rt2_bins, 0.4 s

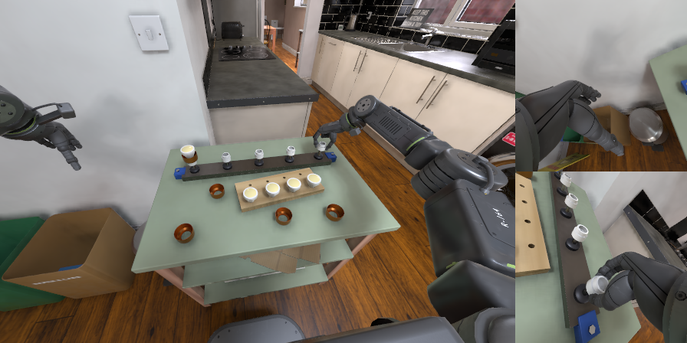R 652 -353 79, 1 3 -100, 70 71 3, 25, tips 13 21 104, 20 58 105, 5 57 105, -9 36 47, -18 35 42. L 527 380 222, 0 0 -100, -88 -48 0, 81, tips 13 10 103, 18 -89 104, 3 -90 105, -11 -90 102, -24 -88 86. Base. Head -9 44. Camera 134 -12 490, 70 -11 -70, -15 -99 0

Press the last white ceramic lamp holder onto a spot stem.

0 127 129 121 128 128 128 225 129 133 125 128 126 126 128 126 127 128 128 128 128 128 128 128 128 128 128 128 128 0 128 128 128 128 128 128 128 128 128 128 128 128 128 128 128 128 128 128 128 128
